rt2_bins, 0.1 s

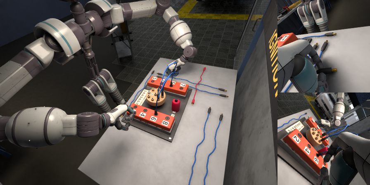R 497 -302 191, 40 22 -89, -3 97 23, 6, tips 24 39 133, 26 77 135, 8 54 93. L 488 364 6, -7 10 -99, 78 62 1, 0, tips 22 -45 131, 27 -73 135, 8 -54 85. Base. Camera 800 -596 807, -43 57 -70, 87 48 -14

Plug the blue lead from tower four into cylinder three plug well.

0 128 128 128 128 128 128 243 128 128 128 128 128 128 128 128 128 127 128 133 128 128 128 255 128 128 128 128 128 128 128 128 126 128 128 128
